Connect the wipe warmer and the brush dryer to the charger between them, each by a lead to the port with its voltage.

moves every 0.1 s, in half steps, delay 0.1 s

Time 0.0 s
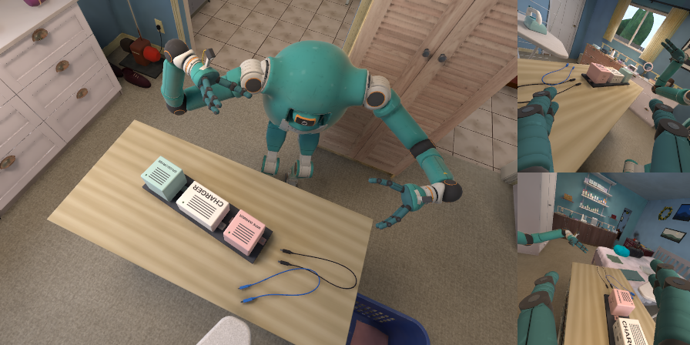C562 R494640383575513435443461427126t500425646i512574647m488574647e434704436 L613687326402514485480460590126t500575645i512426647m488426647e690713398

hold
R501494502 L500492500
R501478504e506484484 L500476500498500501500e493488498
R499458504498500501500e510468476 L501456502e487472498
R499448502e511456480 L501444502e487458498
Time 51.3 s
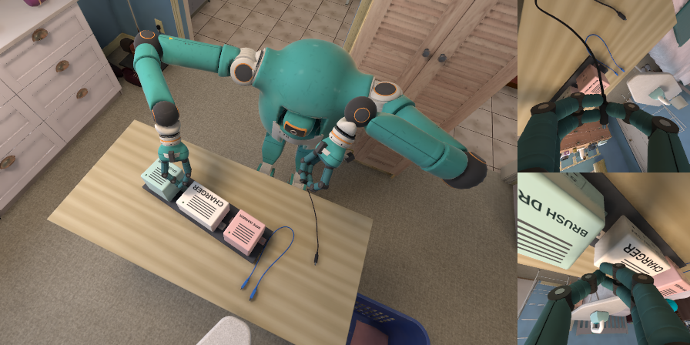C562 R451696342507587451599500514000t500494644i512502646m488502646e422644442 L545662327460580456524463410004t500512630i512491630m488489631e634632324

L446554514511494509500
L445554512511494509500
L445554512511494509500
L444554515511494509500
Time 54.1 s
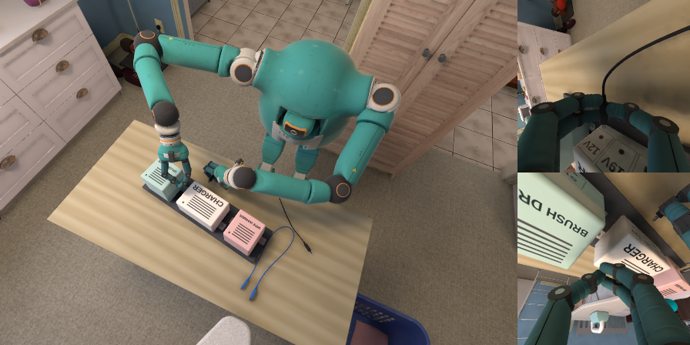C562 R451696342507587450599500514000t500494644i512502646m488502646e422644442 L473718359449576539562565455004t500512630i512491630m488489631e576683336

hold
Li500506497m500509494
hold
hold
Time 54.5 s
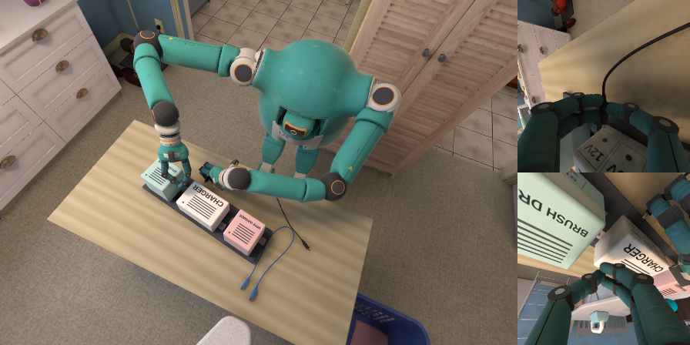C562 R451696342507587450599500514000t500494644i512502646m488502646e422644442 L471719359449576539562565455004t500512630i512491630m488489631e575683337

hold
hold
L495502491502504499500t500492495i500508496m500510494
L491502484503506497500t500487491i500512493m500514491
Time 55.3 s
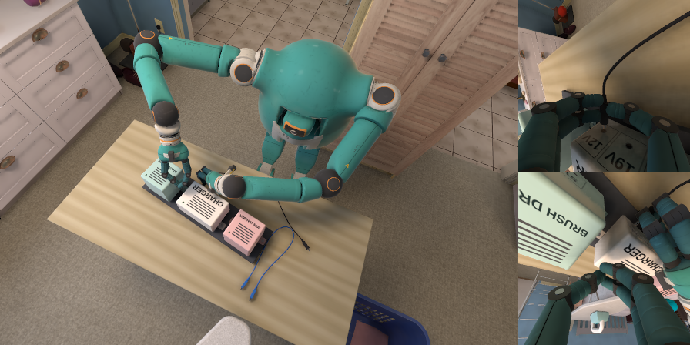C562 R451696342507587450599500514000t500494644i512502646m488502646e422644442 L469719355452576545560565454004t500512630i512492630m488490631e570681339

hold
hold
hold
R498496492 L500500500500498500500
R495490483502496501500
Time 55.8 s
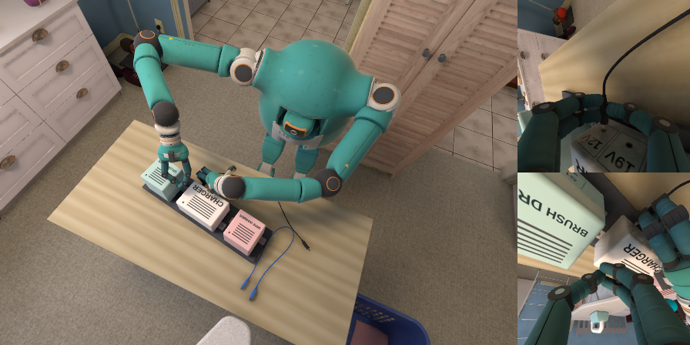C562 R451695342507587450599500514000t500494644i512502646m488502646e422645441 L469719355452576544560565453004t500512630i512492630m488490631e570681339

R492494467505486503500 L498500499500496500500
R490500455507476504500 L498500499498496501500
R489508449508470506500 L498500501498496501500
R488512447506468506500
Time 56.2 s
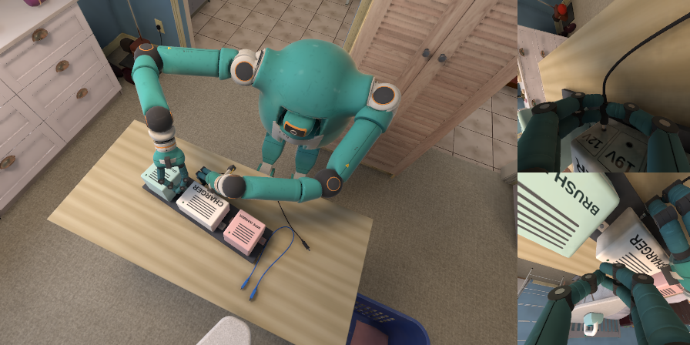C562 R449695335511589455596502527000t500494644i512502646m488502646e421656430 L468719355451576542561565454004t500512630i512492630m488490631e571681339

R491516448506466506500 L500500500500496500500
R491520448507466504500
R492526452507466504500 L499500498498498501500
R495532456505466503500 L499500498498498501500
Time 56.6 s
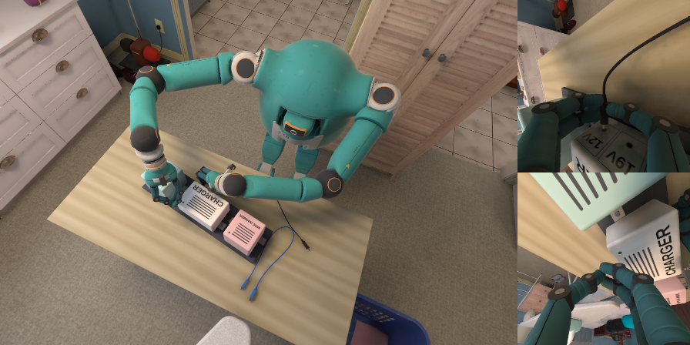C562 R447699324519591464586502551000t500494644i512502646m488502646e424663414 L468719355450576541562565456004t500512630i512492630m488490631e571681338

R495540462503466503500
R497546470502466501500 L499500498
R499550477502466501500
R502552487502466501500 L498500499
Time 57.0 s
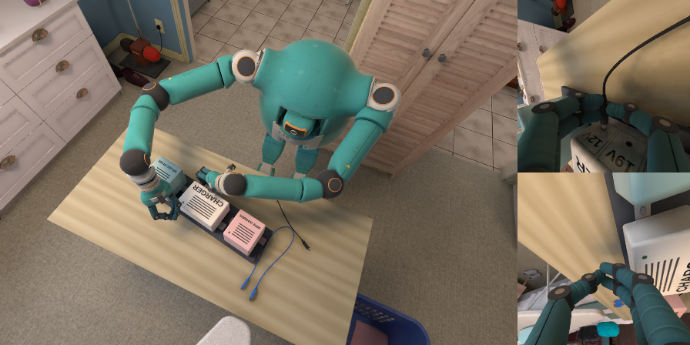C562 R446708316526593473570501571000t500494644i512502646m488502646e428669404 L468719354450576540562564456004t500512630i512492630m488490631e571681338

R505552496502472499500
R505552503499478498500
R504542505500488500500 L499500498
R504528505 L497500497
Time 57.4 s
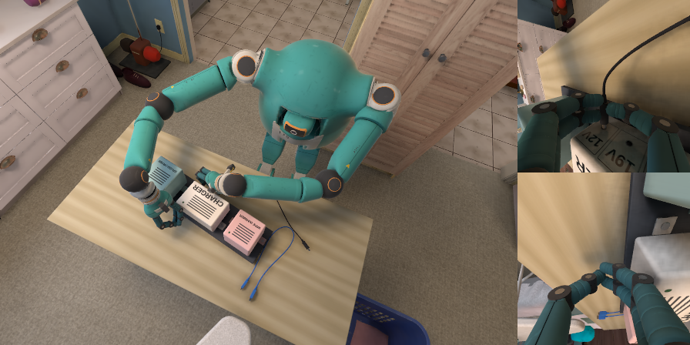C562 R447719316532593479555500584000t500494644i512502646m488502646e430673402 L468719354450576540562564456004t500512630i512492630m488490631e571681338

R504514507 L496498493
R504504507500500500500 L495498489
R506502506 L493500485
R507502508 L493500485
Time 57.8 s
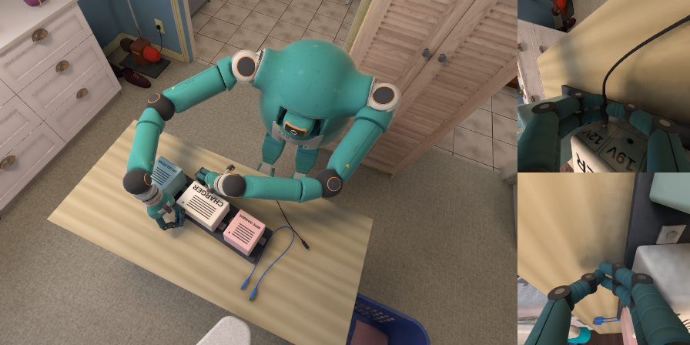C562 R448721316531593480554500584000t500494645i512501646m488501646e430674403 L467719354450576541562564456004t500511630i512491631m488490631e570680339

R507502510 L492498481
R508502512 L492498480
R510502514 L492498480t500484488m500514491
R511502515i500503500m500503500 L492500480
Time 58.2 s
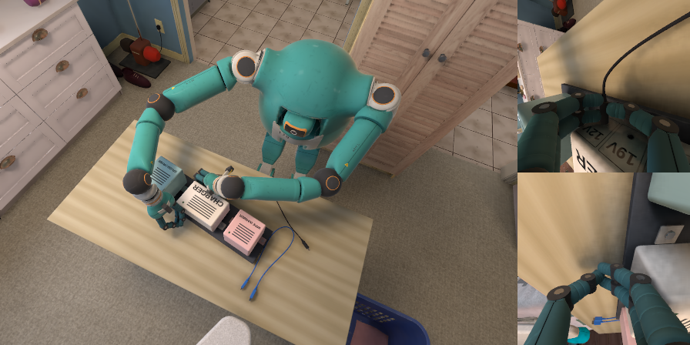C562 R448721317532593480554499584000t500492645i512499646m488499646e430674403 L467719353450576541562564455004t500511630i512491631m488490631e569679339

Rt500502499
Ri500505501m500505501
Rt500502499
hold
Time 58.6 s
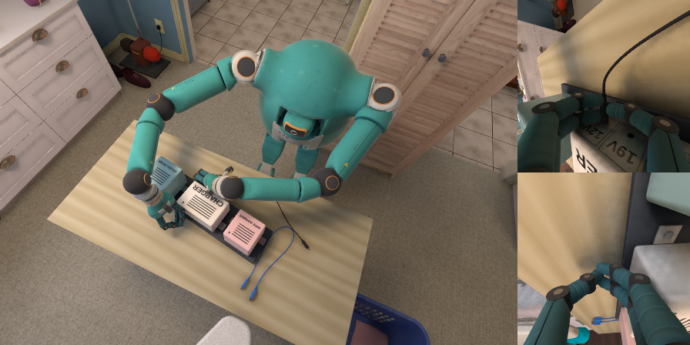C562 R448721317532593481554499584000t500491645i512498645m488498645e430674403 L467719352450576541562564455004t500511630i512491631m488490631e569679339

R507502508 L495500485
R504502505 L497500490
R499502498 L501500496
R496502495i500504500m500504500 L502500499
R496502495t500502499i500502500m500502500 L502500499
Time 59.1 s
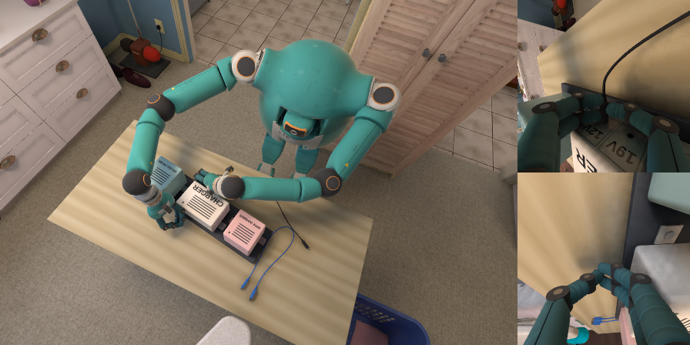C562 R448721316532593481553498584000t500493645i512501646m488502646e431674402 L467718352449576540562564456003t500511630i512492631m488490631e570680339

hold
Rt500501500
Rt500501500
hold
